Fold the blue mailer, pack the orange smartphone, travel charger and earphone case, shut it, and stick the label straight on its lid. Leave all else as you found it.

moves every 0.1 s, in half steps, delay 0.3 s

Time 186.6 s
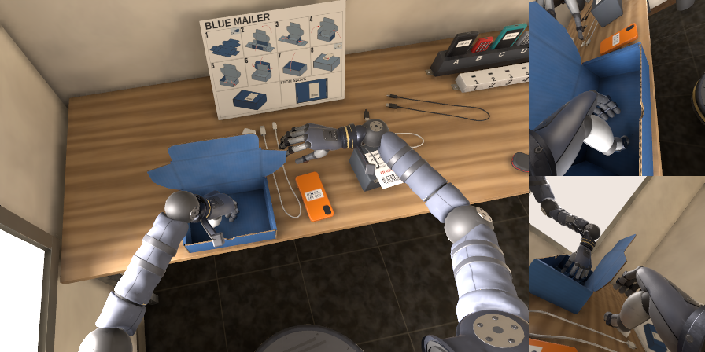C563 R518716372430571494429430494047t515516624i521578625m504577625r488578621l472580610e615696318 L472739335487598488428483433047t515484625i521423626m504422625r488422621l472420609e427693255

R494502442498526477500 Li500486500
R489502463497522486500
R488502479499518493500
R488502484499516493500i502501500 Lm500501500
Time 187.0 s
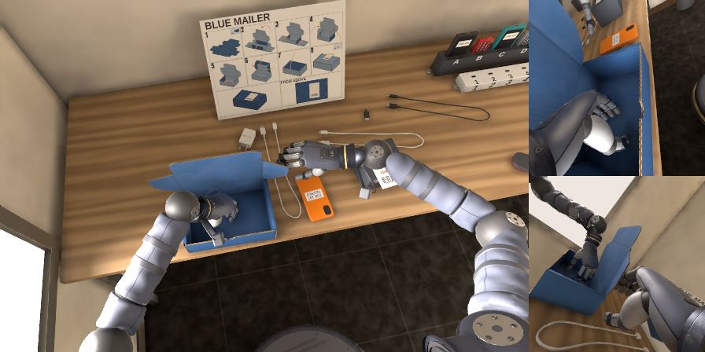C563 R519716360442581506419441509047t515516624i520578625m504577625r488578621l472580610e631688314 L472739335487598488428482433047t515484625i521423625m504422625r488422621l472420609e427692255

R488504484497514491500
R486502483497514491500e500468514
R485502481499514493500e497498503
R483500483499514496500e492524494 Li501486501
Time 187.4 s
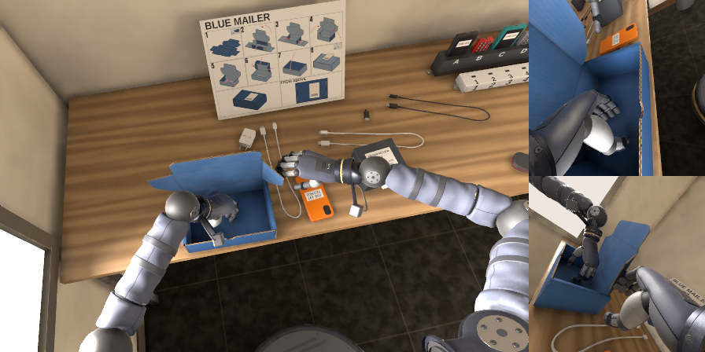C563 R517716355447584513418446520047t515516624i521577625m504577625r488578621l472580610e635678317 L472739335487598488428482433046t515484625i521423625m504422625r488422621l472420609e427692255

R482500487499514496500e487546487
R482500490499516496500
R480502488499518496500i501502501
R469500483499526493500
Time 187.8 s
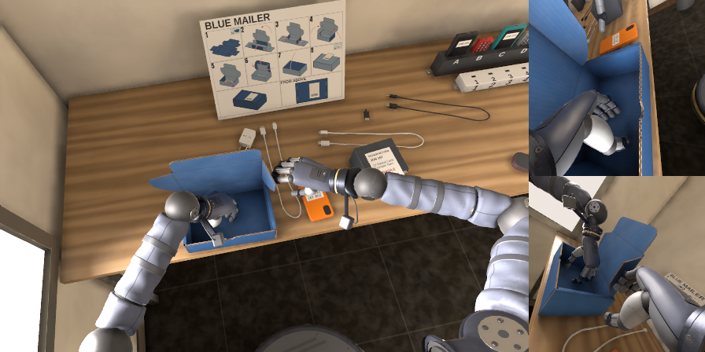C563 R515716351452586517419449529047t515516624i521577625m504577625r488578621l472580610e634682316 L472739335487598488428482433046t515484625i521423625m504423625r488422621l472420609e427692255

R457498478496538490500
R445496486494546491500 Li500485500
R438496499496548493500
R436498514494546491500
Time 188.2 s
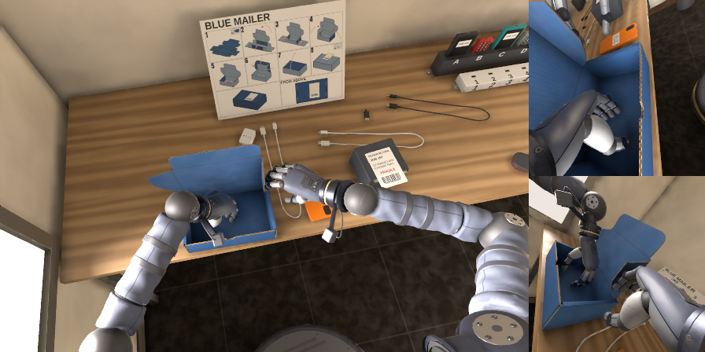C563 R509715346460588524424453546047t515516624i521577626m504577625r488578621l472580610e625696312 L472739335487598488428482433046t515484625i521423625m504423625r488422621l472420609e427692255

R437500524493546493500
R447500532494538494500i499499499m500502501
R458500532494528494500m500503501
R468502533496522496500
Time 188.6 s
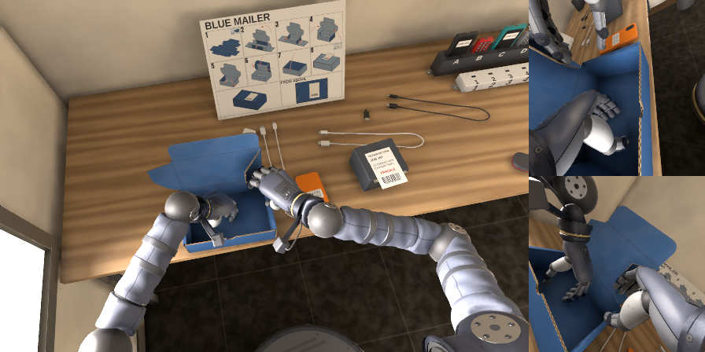C563 R497713348473591532443458571047t515516624i522579626m504576625r488578621l472580610e600708312 L472739335487598488428482433047t515484625i521422625m504423625r488422621l472420609e427692255

R475502532497518497500
R485504522497510497500 Li500487501
Rm501504500
R517506492503488500500 Li501487501
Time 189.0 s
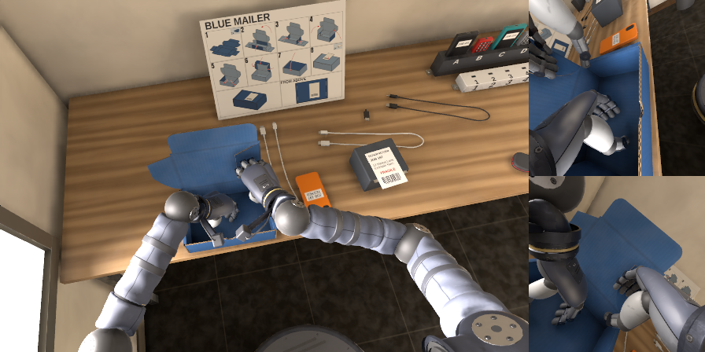C563 R490713354481592533456462581046t515516624i521578625m504576625r488578621l472580610e585709313 L472739335487598488428482433047t515484625i521422625m504423625r488422621l472420609e427692255

R537508472504472501500m501504501
R552508464504464504500
R557508464504462504500
R564510486504458504500m499500500e629464498 Li500487500
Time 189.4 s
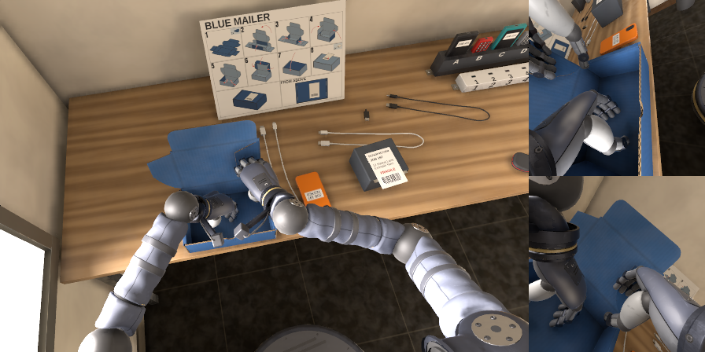C563 R493713351478592533449460576048t515516624i521578625m505579625r488578621l472580610e591709313 L472739335487598488428483433047t515484625i521422626m504423625r488422621l472420609e427692255

R572510511504450504500 L497526494
R576508524501448504500m499499499 L490502496497502503500
R572506522500452503500m500498499 L480468494500506500500
R547500502494468494500 L470432495506512494500i500492500
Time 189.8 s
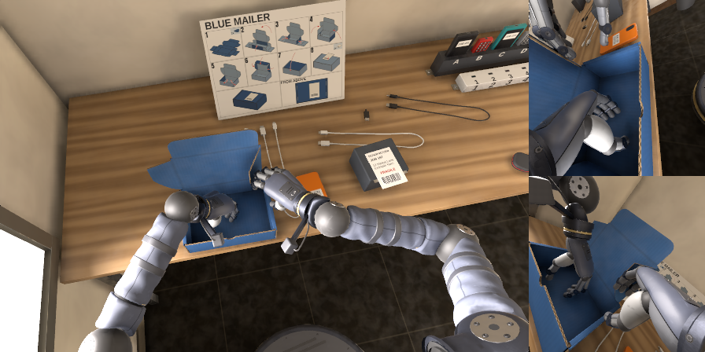C563 R506715347465589528429455554048t515516624i521578625m504580626r488578621l472580610e618702312 L472739335487598488428483433047t515484625i521422626m504423625r488422621l472420609e427692255

R520496472489484480500m500499500 L461408494509514489500i500508500
R497498445484492466500 L441420488512518483500i500512500
R484502435481498460500 L424444485513522479500
R473502437484502460500 L408468480513524473500i500505499
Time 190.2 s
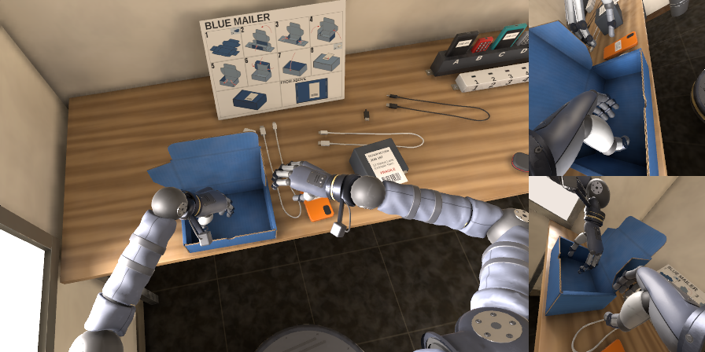C563 R517715346465592516415461537047t515516624i521578625m504578625r488578621l472580610e632686314 L466726334491599493423488438052t515484625i521412626m504423625r488422621l472420609e422688252

R464504446485502462500 L399482478513528471500
R445504467486502469500 L393488476516528471500
R424508493489502474500e382492539 L394490477515528472500
R411518511492500480500 L430496485510520482500
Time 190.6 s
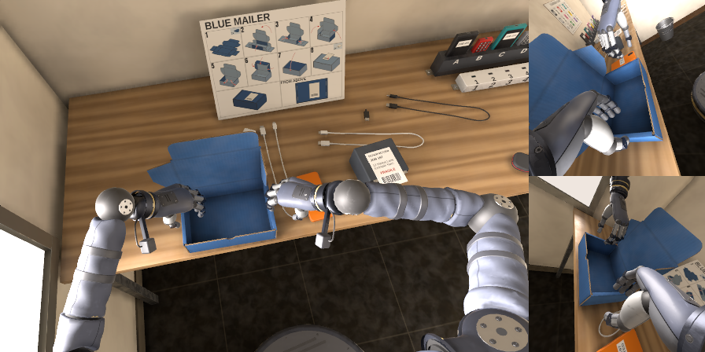C563 R512716332493600503409492540047t515516624i521578625m504578625r488578621l472580610e617685323 L448717330509600503412510453046t515484625i521423625m504423625r488422621l472420609e416686244

R411528523493500484500 L475500497504508493500
R427544523493502487500 L500502500
R447560520495502489500
R466568516496502490500
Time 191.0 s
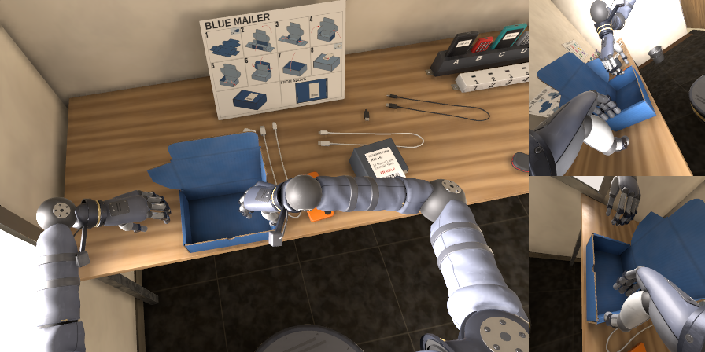C563 R495720333510599496409511540047t515516624i521578625m504578625r488578621l472580610e591684329 L433716327525596509409526467046t515484625i521423625m504423625r488422621l472420609e415685243

R477568514497502491500 L500500500
R489556508
R496542504
R500534503
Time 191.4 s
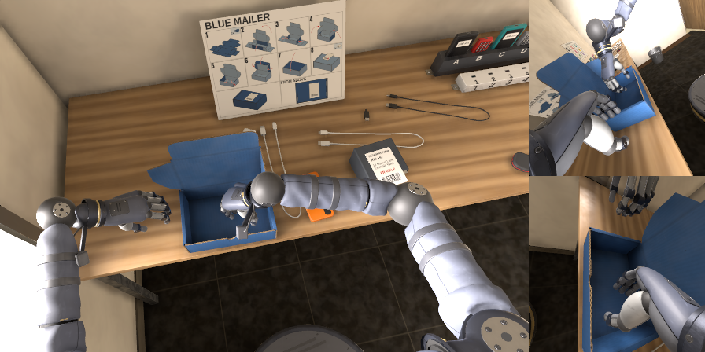C563 R486733337519598491411521541047t515516624i521578625m504578625r488578621l472580610e579688327 L433716327524597509409526467046t515484625i521423625m504423625r488422621l472420609e415685243

R500530503500500500500
R501524501
Ri500503501
Ri500505502m500504501
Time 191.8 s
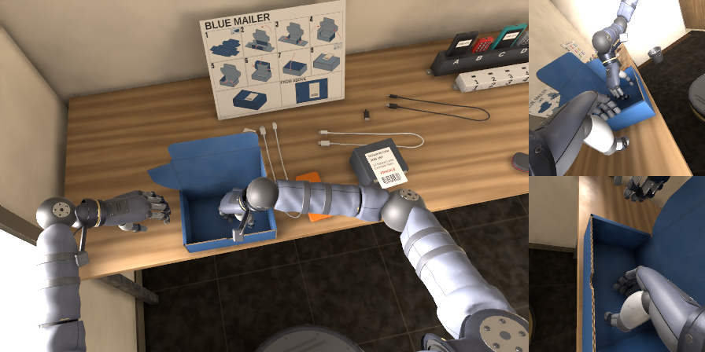C563 R485739338518598492411519541045t515516624i521575624m504576625r488578621l472580610e578690326 L434715327524597509409526467046t515484625i521423625m504423625r488422621l472420609e415685243

Ri500506502
Ri500508502m500505502
Ri501509502m500505502
Ri501510502
Rm500505501 L497502506
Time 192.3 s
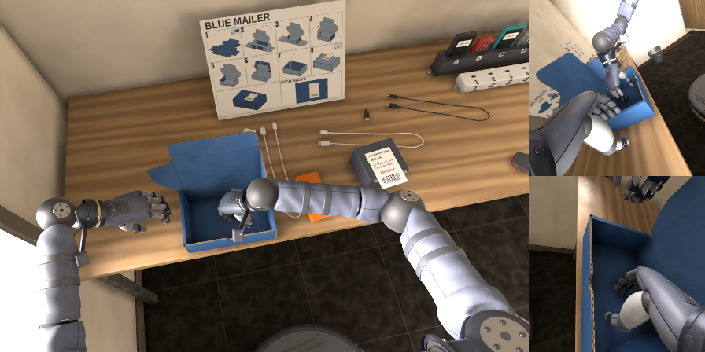C563 R484739338517598492411518541044t515516624i521573625m504576624r488578621l472580610e578691326 L434715327524597509409526467046t515484625i521423625m504423625r488422621l472420609e415685243

Ri501511501m500505501
Ri501512501m500505501 L499502504
hold
Ri501513501m500505501
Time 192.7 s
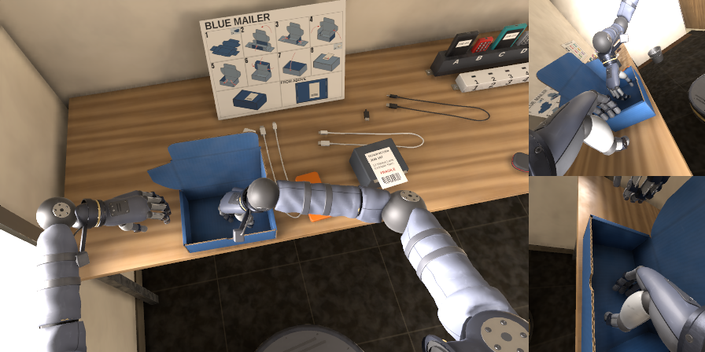C563 R485739338516598492411518541045t515516624i521574625m504577625r488578621l472580610e578691326 L434715327524597509409526467046t515484625i521423625m504423625r488422621l472420609e415685244

Ri501514500 L486502508503492494500
L456502526510474482500
Ri500515500 L433502543515460472500
Ri500515501m499504502 L430506551519454468500
L441508563522456468500e514516509
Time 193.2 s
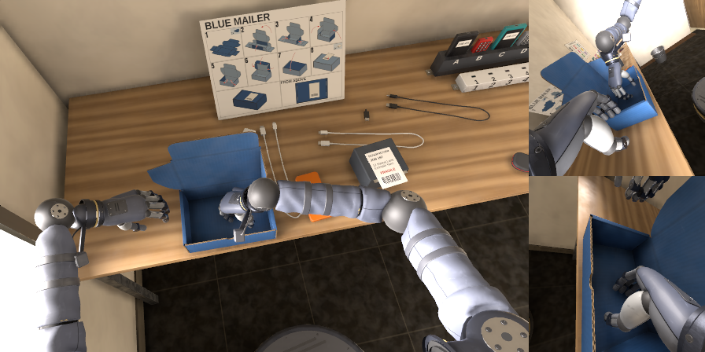C563 R485739338516598492411518541046t515516624i521575625m504578625r488578621l472580610e578691326 L430715330529595515414532460046t515484625i521423625m504423625r488422621l472420609e415686243

Ri500516501 L461510577526460469500
Ri501516501 L482510585527468471500
Ri501517501 L506512575522484476500
Rm500504502 L527510557516500485500
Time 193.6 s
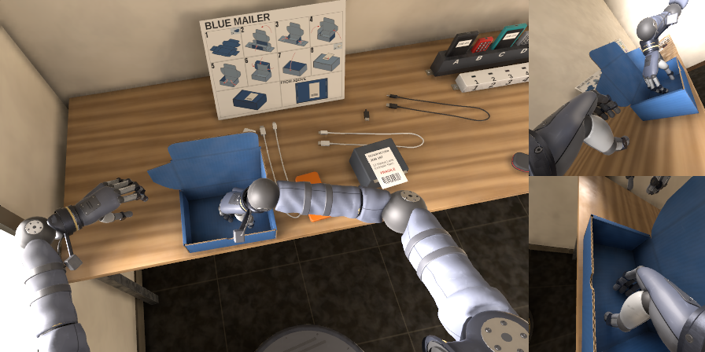C563 R485739337517598492411518541046t515516624i521575625m504578625r488578621l472580610e578690326 L418715344542581541441558444046t515484625i521423625m504423625r488422621l472420609e419689246

Ri501518500 L548506532507516493500
L548502504500522500500
Ri501518500 L532500475496514507500
Ri501518500 L519502454491508511500
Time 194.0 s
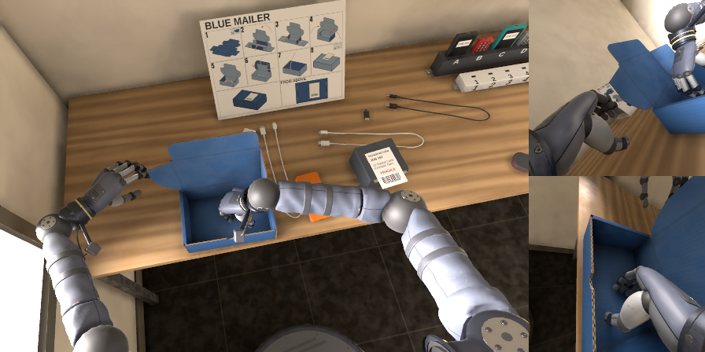C563 R485739338516598492411518541046t515516624i521575625m504578625r488578621l472580610e578690326 L424716355551570550450572451046t515484625i521423625m504423625r488422621l472420609e427689258

L516502448487514515500
Ri501519500 L522502454484516518500e471496456
L535500461481502521500i500499501
L549500464483486520500
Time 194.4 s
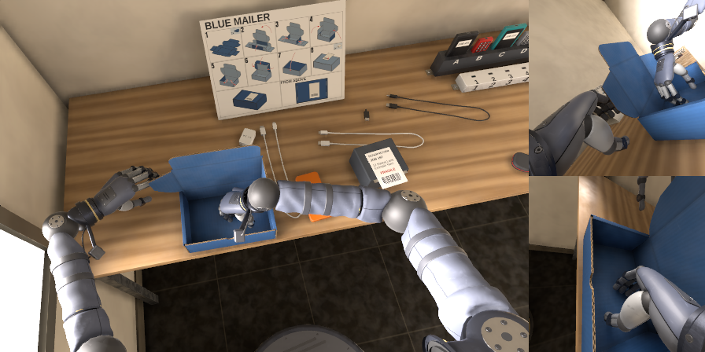C563 R485739337517598492411518541047t515516624i521577625m504578625r488578621l472580610e578690326 L430716346550577540440564452046t515484625i521423625m504423625r488422621l472420609e423694249

Ri500519500 L557498467486470514500
L558496474490460507500
L560496490493456504500i502498500
L558498508493456504500
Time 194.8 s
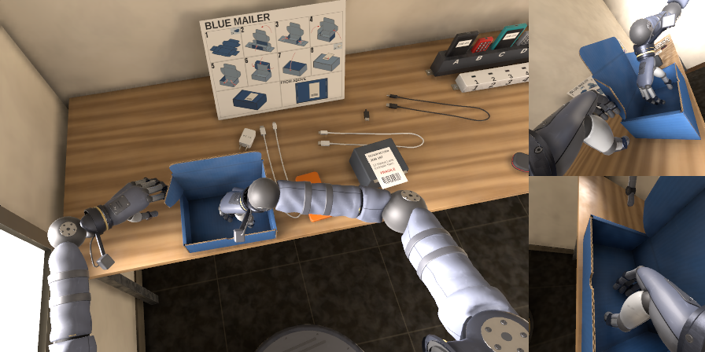C563 R485739338516598492411518541047t515516624i521577625m504578626r488578621l472580610e578690326 L439716338535588534437548439046t515484625i520423626m504423625r488422621l472420609e416694233

L556498524494456503500
Rm500503501 L552496533494458503500m500499500
Ri501519499 L546496545494460503500
L536496552494462503500i499501500
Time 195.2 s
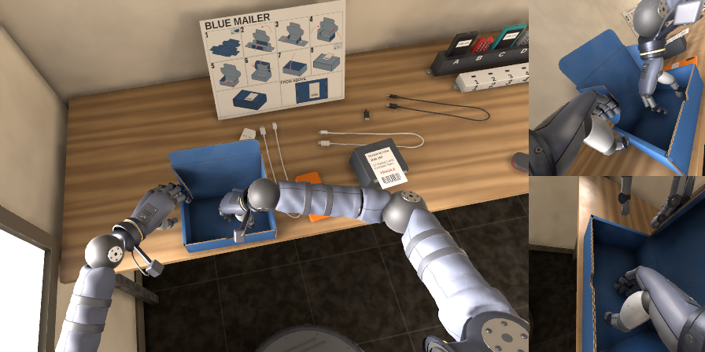C563 R485739337516598492411518541047t515516624i521577626m504579626r488578621l472580610e578690326 L451715337519591537459542419046t515484625i522422626m503424625r488422621l472420609e413692225

L525496554496468501500m501497501
Rm500502501 L513496551499476501500m501496501
L504500533499488501500
Ri501511500 L494504508499500501500
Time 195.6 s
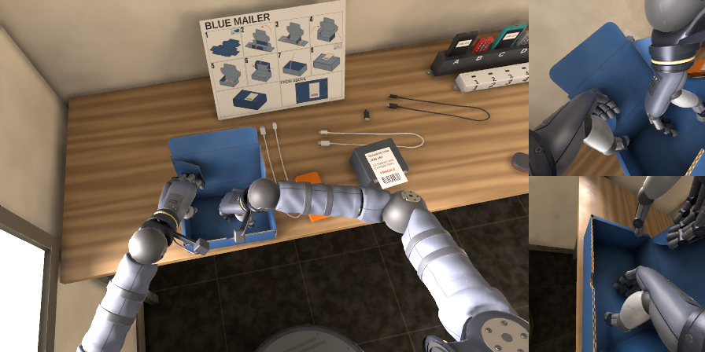C563 R485739337516598492411518541048t515516624i521579625m504579626r488578621l472580610e578690326 L460713346508592537482538409046t515484625i521422626m504424625r488422621l472420609e420698235

Ri501509500m500499500 L482506476503516500500
Ri501508500 L468508453504530499500
Ri501506500m500498500 L460508444506536497500
R506526497i501505501m500498500 L456508451504538496500
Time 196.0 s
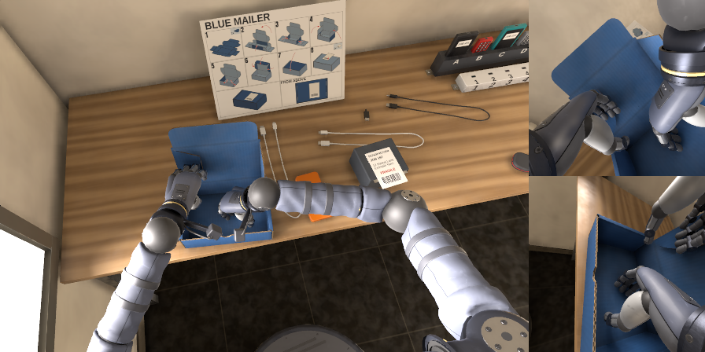C563 R485739338516599493411517541052t515516624i521585625m504581626r488578621l472580610e579690326 L460713347507592538482539410047t515484625i521422626m505422626r488422621l472420609e420698236

Ri502504501m500498500 L445508472504538496500e479476464
Ri502503501 L436504492506538494500m499500500e503508492
R507510496497500494500i502502501m500499499 L432504499506540494500m499501500e517524517
R510478493500502500500i502500501 L426504499504544496500e519518537
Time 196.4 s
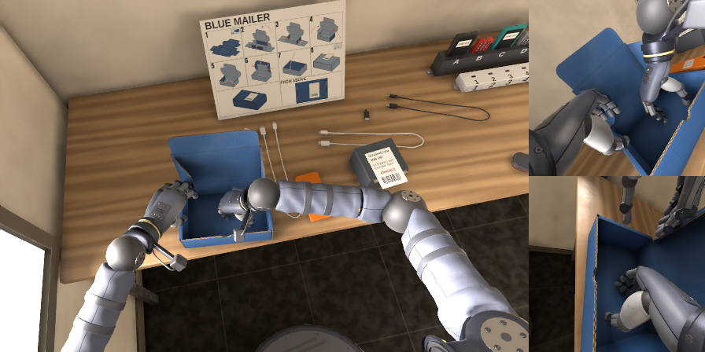C563 R485739338515599493411517541051t515516624i520584626m504578626r488578621l472580610e579691326 L451714337519591538459542419047t515484625i521422626m505421626r488422621l472420609e412690224

R513442490503502506500i501497500 L441498485500542500500
R516406490507504510500i499494499e529468519 L472490460493530510500
R529404481507508513500i499494499e536468518 L500486439484516518500
R543420470507514513500 L517484425478508524500
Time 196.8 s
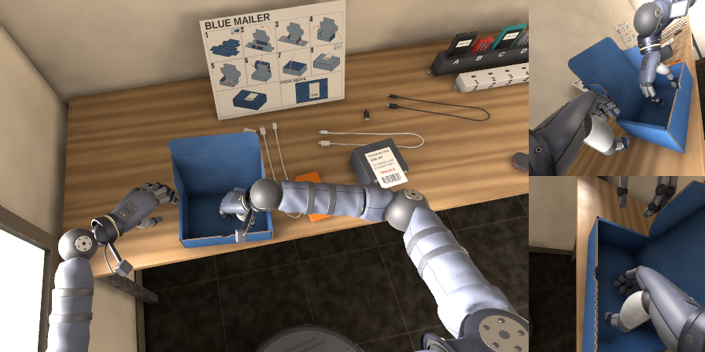C563 R486733337513599493411514543050t515516624i522584626m504577625r488578621l472580610e582689327 L437715335533589532438546437047t515484625i521422626m504422626r488422621l472420609e415693229

R556442463507520510500 L519488437481504521500
R567458454506526509500 L510494468491502511500
R559472460503524506500
R530490479500514503500
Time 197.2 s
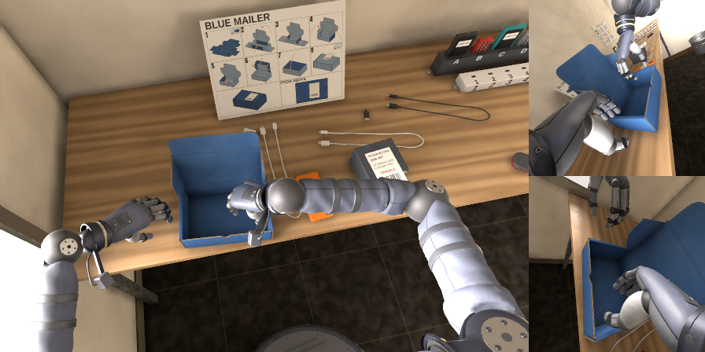C563 R494715331503600499415503552047t515516624i521578625m504577625r488578621l472580610e592685329 L438712321521596518427528438047t515484625i521422626m504422626r488422621l472420609e410686222

R507500496
hold
hold
hold
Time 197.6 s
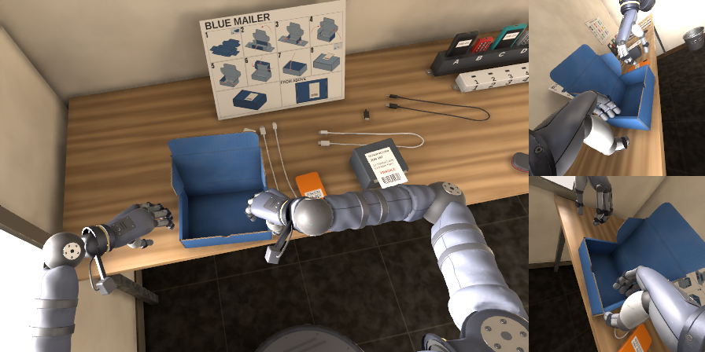C563 R502712326499600500421499562047t515516624i521578625m504577625r488578621l472580610e598686328 L438712320520597517426526438047t515484625i521422626m504422626r488422621l472420609e409685221

hold
R501500496 L501500499
L501498499
L501498499
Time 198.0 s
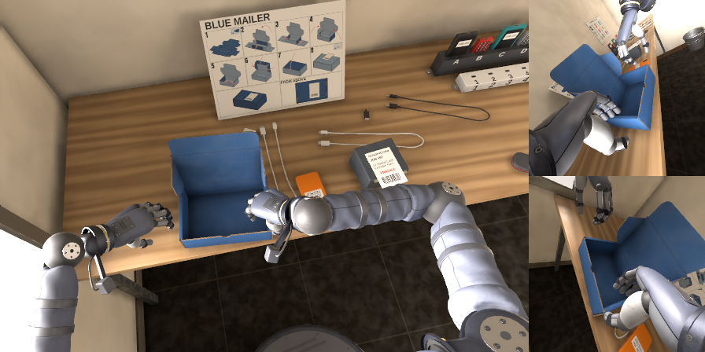C563 R502712326500600500421500562047t515516624i521578625m504577625r488578621l472580610e598686328 L438712320520596517426526438047t515484625i521422626m504422626r488422621l472420609e409685222

hold
hold
R531496492500480500500t500497500i500502500m500503500r500503500l500503500
R567492488500460500500t500489500i500511500m500512500r500511500l501508500
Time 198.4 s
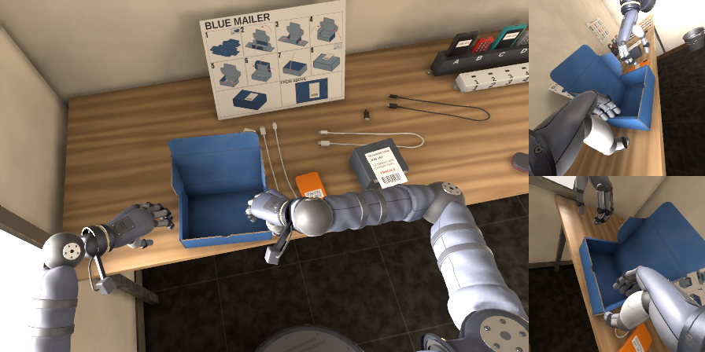C563 R502712326500600500421500562047t515516624i521578625m504577625r488578621l472580610e598686328 L439712319520596517426526438047t515484625i521422626m504422626r488422621l472420609e409685221

R600494506500446500500t500483500i500517500m500517500r500517500l500513498
R615500530499440499500 L503500500499500501500
R607502556499438499500l500507497
R584504578499436501500 L500500500
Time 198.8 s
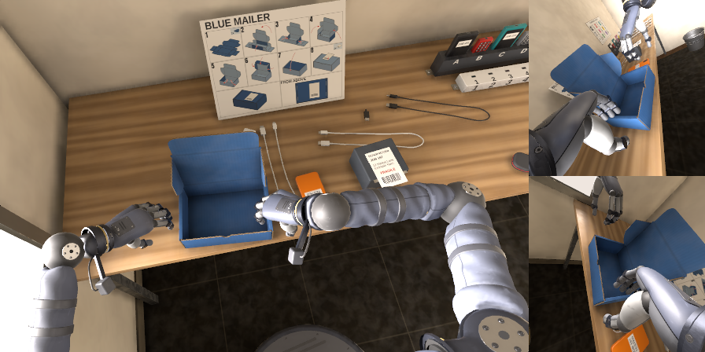C563 R515711325500600500408500540069t515505625i521589626m504589625r488589622l473590609e615682326 L438712319520596517426526438047t515484625i521422626m504422626r488422621l472420609e409685221

R553506601499438501500
R533510612500442500500
R520522601500450500500
R513532579500462500500
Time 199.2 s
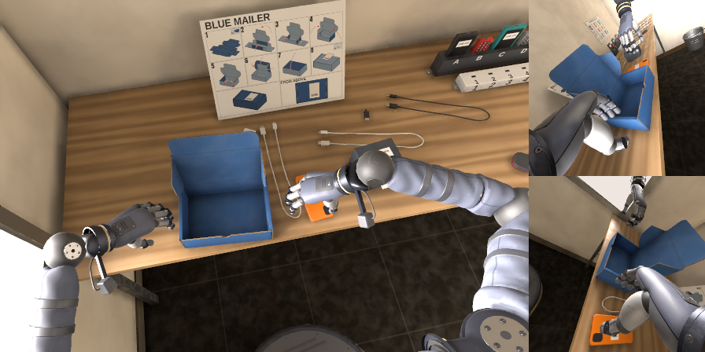C563 R533712341500600500400500494082t515498624i521595625m504595625r488596621l473593608e631675320 L439712319519597517426526438047t515484625i521422626m504422626r488422621l472420609e409685222

R508546548501476499500
R504558521501488499500
R503566506
R501564501 L500500500
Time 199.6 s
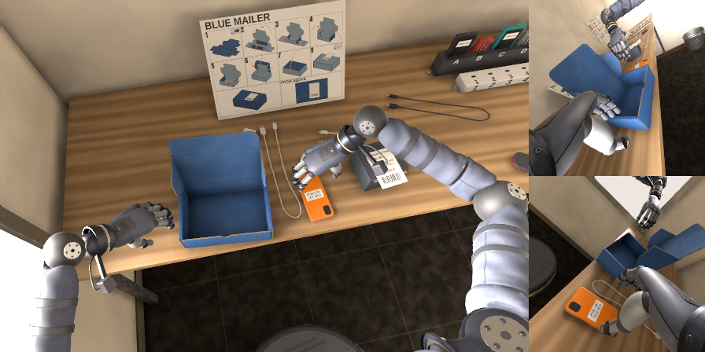C563 R537718359500600499406500465082t515498624i521596625m504595625r488596621l473593608e621677325 L439712320519597517426526438047t515484625i521422626m504422626r488422621l472420609e409685222

R500540500
hold
R500500500
hold
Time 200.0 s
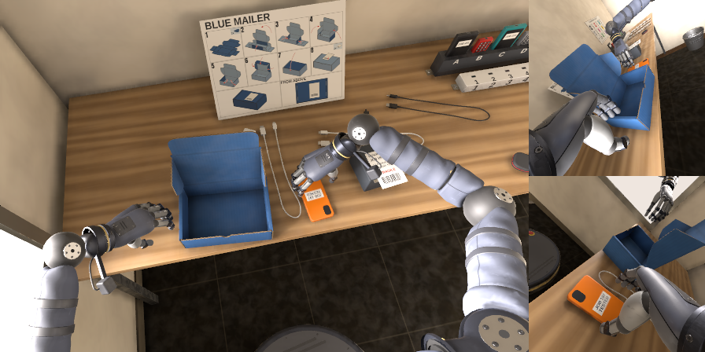C563 R537731359500600499407500463082t515498624i521596625m504595625r488596621l473593608e620682323 L439712320519597517426526438047t515484625i521422626m504422626r488422621l472420609e409685222

R500504500
R500522500
R500540500e499510496
R500546500e494512497
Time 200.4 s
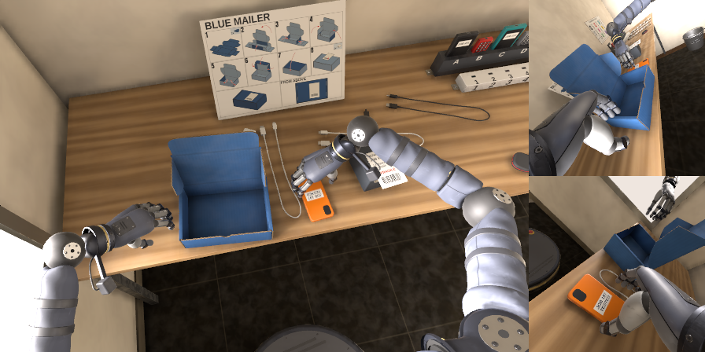C563 R537731360500600500407500464082t515498624i521596625m504595625r488596621l473593608e620682323 L439712319520597517426526438047t515484625i521422626m504422626r488422621l472420609e409685222

R500542500e496514496
R501526499
hold
hold
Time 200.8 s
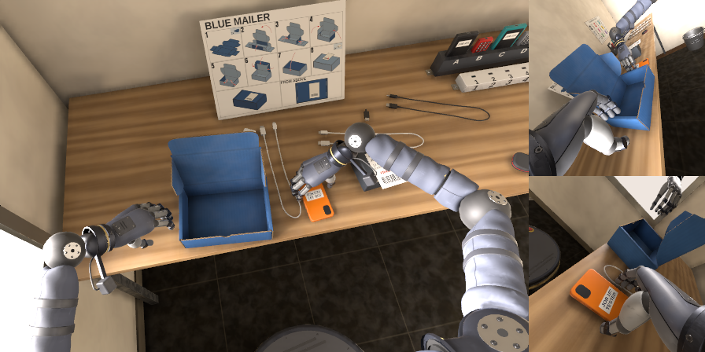C563 R537740360500600500407500463082t515498624i521596625m504595625r488596621l473593608e619685323 L439712319520597517426526438047t515484625i521422626m504422626r488422621l472420609e409685222

Rm500500501
Rt500505500i500496500m500495501r500495500l499495502
Rt500513500i500488500m500487501r500487500l499494502
Rt500513500i500488500r500487500l499494501
R501504501t500505500i500490500m500489500r500495500
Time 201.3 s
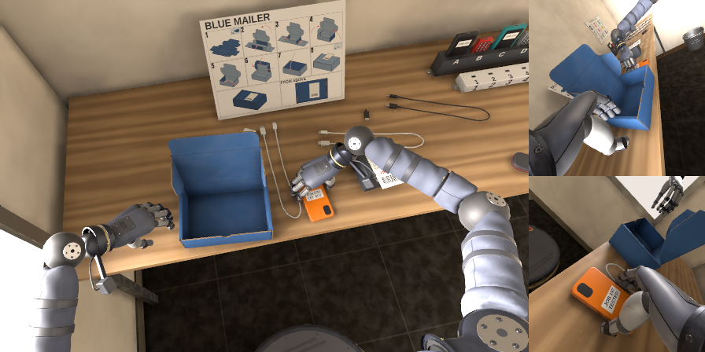C563 R537741359499600500407499464081t515499624i521595625m504595625r488595621l473592608e619686322 L439712319519597517426526438047t515484625i521422626m504422626r488422621l472420609e409685222

Rt500513499m500498499r500498500l500498499
Rt501532496i499483500m501494499r500496500l500499500
R504504501501500499500t503548488i499474497m501489497r500494500l500499500
Rt503548488i499472497m501486498l500499500
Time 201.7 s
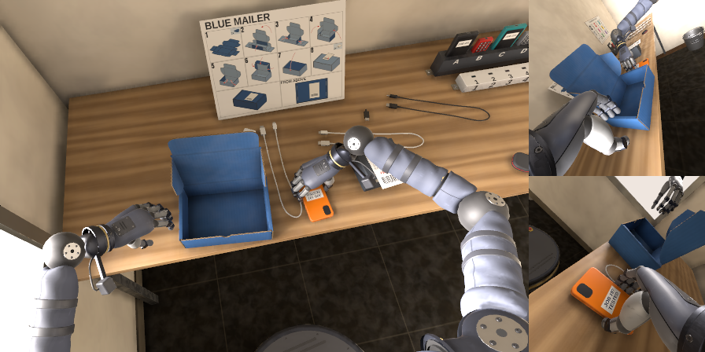C563 R536741359499600500407499463066t516506624i521588625m504586626r488585621l472585609e619686323 L438712319520597517426526438047t515484625i521422626m504422626r488422621l472420609e409685222

Rt503547487l500498500
Rt503547486i499471496m500485498l500498500
Rt503548485i499470495m500484497l500497500
Rm500483497
Rt503546486i500470496r500494500l500498500
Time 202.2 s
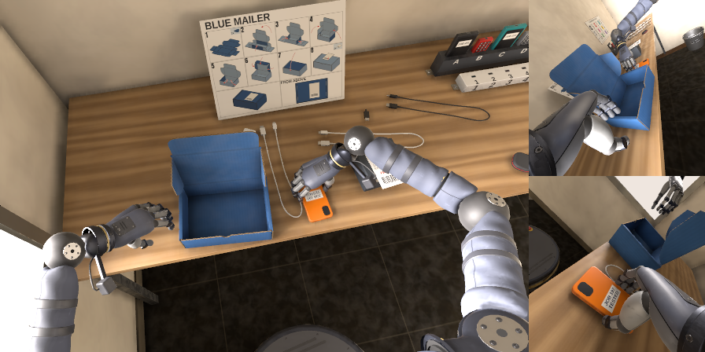C563 R537741359499600500407499463063t516510625i521589625m503588625r487586622l472581609e619686322 L439712319520597517426526438047t515484625i521422626m504422626r488422621l472420609e409685222

R501500501t502543489i500472497m501484498r500495500l500498500
R503490500t502539491i500474498m501485498
R504460499t501535492i499476498m501486498r500496500
R501426496500502500500t501532494i499478498m500487498l500499500
R500414489500506500500t500530495i500480498m500488498r500497500
R499422482500514500500t500531495i500479499 L496500499500502500500
